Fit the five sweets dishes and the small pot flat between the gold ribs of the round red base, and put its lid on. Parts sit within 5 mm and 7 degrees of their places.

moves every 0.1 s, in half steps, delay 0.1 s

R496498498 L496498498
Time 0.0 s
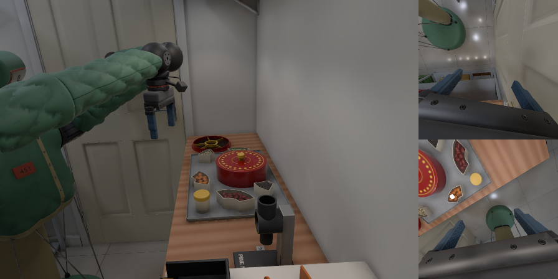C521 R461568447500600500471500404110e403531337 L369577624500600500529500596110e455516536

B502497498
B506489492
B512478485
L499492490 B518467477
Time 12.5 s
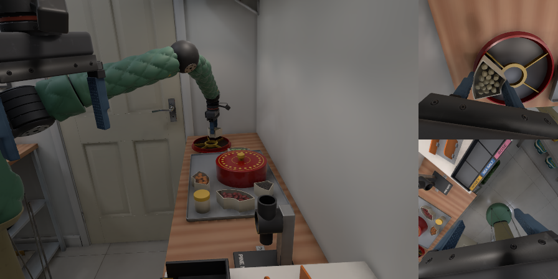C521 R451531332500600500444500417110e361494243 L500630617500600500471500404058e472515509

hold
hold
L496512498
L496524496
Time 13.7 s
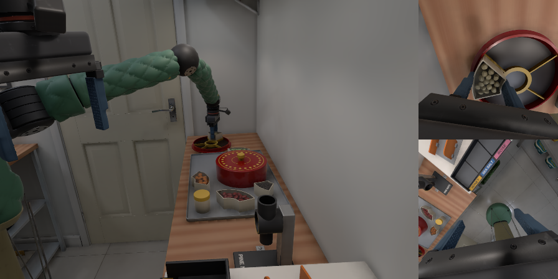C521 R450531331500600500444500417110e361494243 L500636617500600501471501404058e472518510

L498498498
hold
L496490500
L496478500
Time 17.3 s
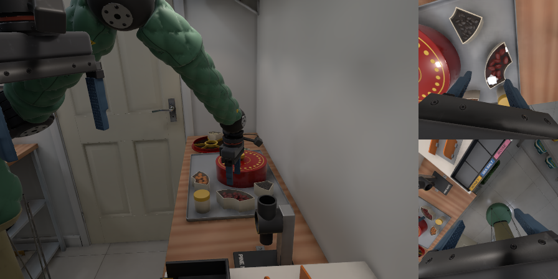C521 R450531331500600500444500417110e362493244 L516621458500600500460500408072e459481383

hold
hold
hold
hold
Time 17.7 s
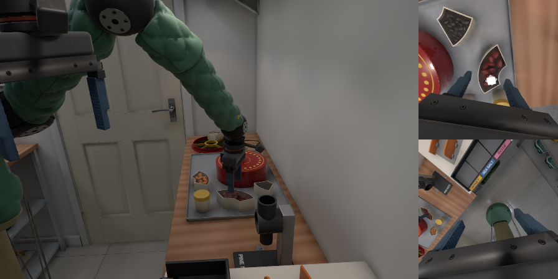C521 R450531331500600500444500417110e362493244 L516623455500600500460500408072e459482382

hold
L498494498
hold
hold
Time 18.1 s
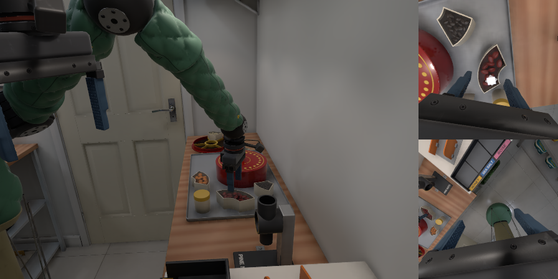C521 R450531331500600500444500417110e362493243 L516623455500600500460500408072e458482382

L496494500
hold
hold
L498506498
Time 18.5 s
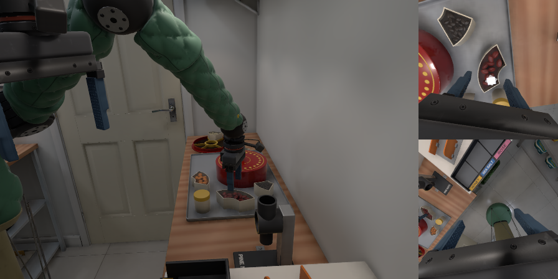C521 R450531331500600500444500417110e362493244 L516622455500600500460500408072e458482382

L498520498
L498538500
L498550500
L496550500
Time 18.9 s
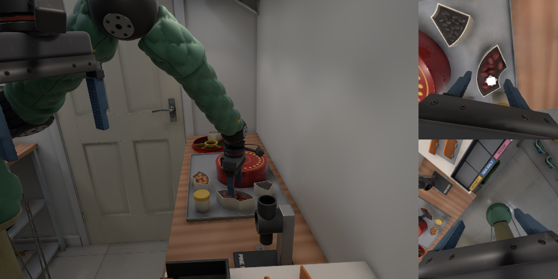C521 R450531331500600500444500417110e362493244 L516628455500600500460500408072e460484382

L496540498
L496526500
L496514500
L496504500
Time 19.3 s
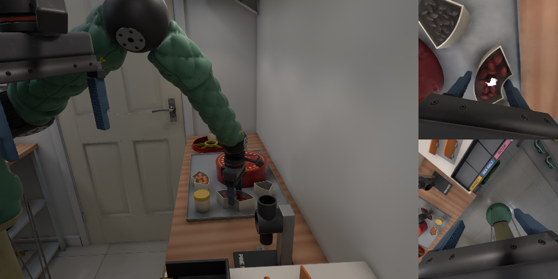C521 R450531331500600500444500417110e362493243 L516637455500600500460500408072e464490384

hold
hold
L498496500500502500477
hold
hold
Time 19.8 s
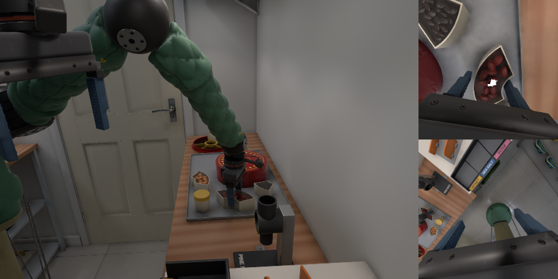C521 R450531331500600500444500417110e362493243 L516637455500600500460500408072e465490384

hold
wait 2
L498494498
L498480500
L498460504
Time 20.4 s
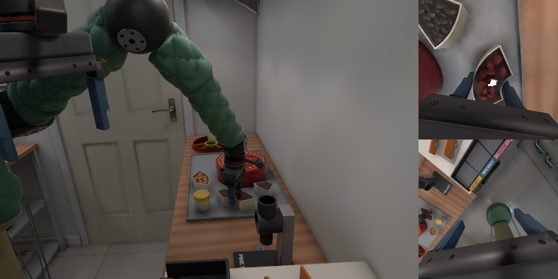C521 R450531331500600500444500417110e362493243 L516637455500600500459500409058e465490384

L496434522500504498500
L494414545500510500500
L494408571500516500500
L497416583500520500500
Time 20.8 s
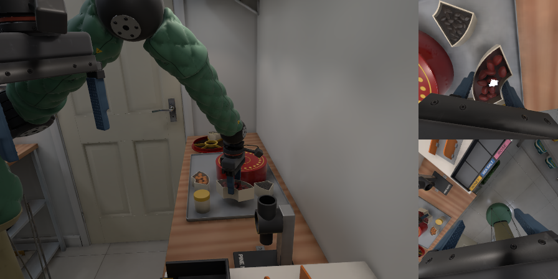C521 R450531331500600500444500417110e362493243 L516626459500600500456500410058e461483386

L498428593500524500500
L496438597500524500500
L495456607500526500500
L495478611500528500500
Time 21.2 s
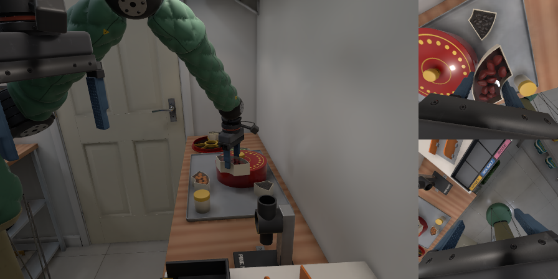C521 R450531331500600500444500417110e362493244 L515611477500600500443500418058e462474398

L494492617502528500500
L494494615502528498500
L494494613500528498500
L494494613500528500500
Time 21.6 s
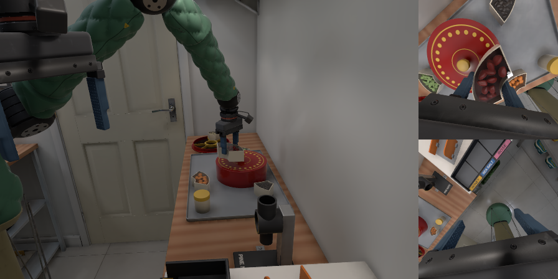C521 R451531331500600500444500417110e362493243 L515609501500600500428500431058e467471418

L494496615500528500500
L494496613502528500500
L494496615502528498500
L494494617502528498500
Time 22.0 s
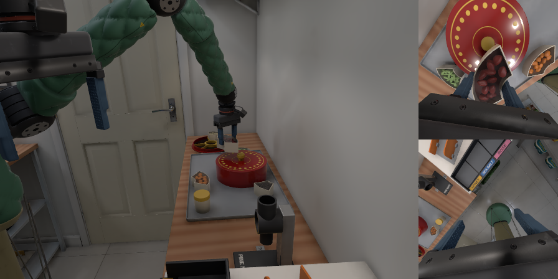C521 R450531331500600500444500417110e362493243 L514609524500600500415499447058e470471440

L494494615500528500500
L494494615500528500500
L496496613500528500500
L494496615502528498500e506538590
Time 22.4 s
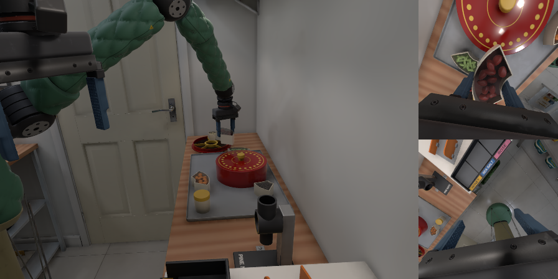C521 R450531331500600500444500417110e361493243 L514609548500600499406500465058e470473461

L496496613502528498500
L494498615502528500500
L493512611500528500500
L493530605500526500500
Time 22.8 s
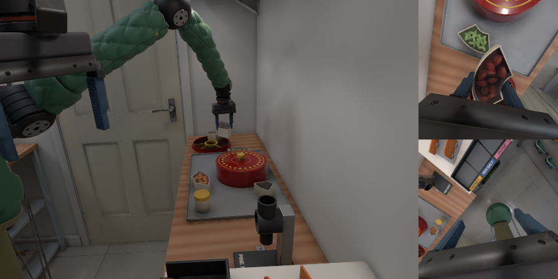C521 R450531331500600500444500417110e361494243 L513609572500600500401500485058e469478481

L495548603500526498500
L496558593502522498500
L496550573502518498500
L498532548502512500500
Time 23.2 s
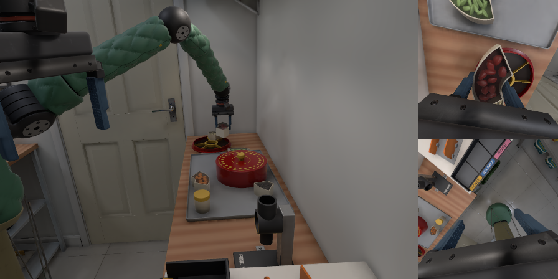C521 R450531331500600500444500417110e361494243 L513619593500600499400500503058e467489501

L498510522500506500500
L497500506
hold
hold
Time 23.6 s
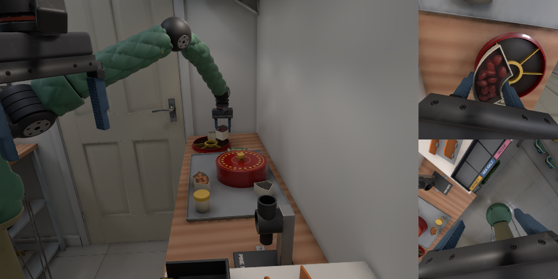C521 R450531331500600500444500417110e361494242 L513624600500600500400500508058e466495507

hold
hold
hold
L496496498
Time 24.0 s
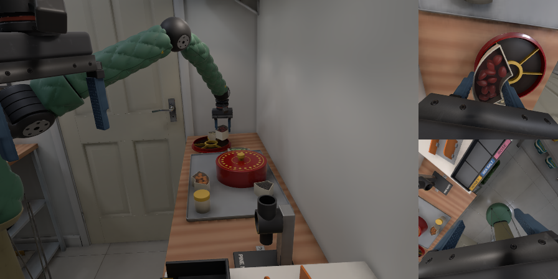C521 R450531331500600500444500417110e361494243 L513624600500600500400500508058e466495507

hold
hold
hold
hold
L498506500
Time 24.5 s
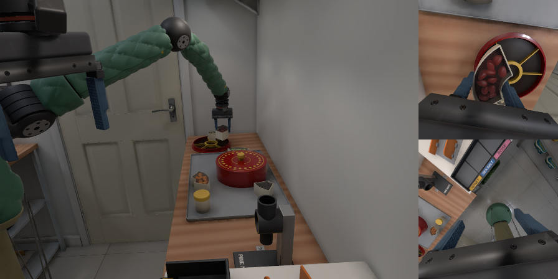C521 R450531331500600500444500417110e361494243 L512624599500600500400500508058e466495507

L496518498
L496524498
L496526498
L498526500
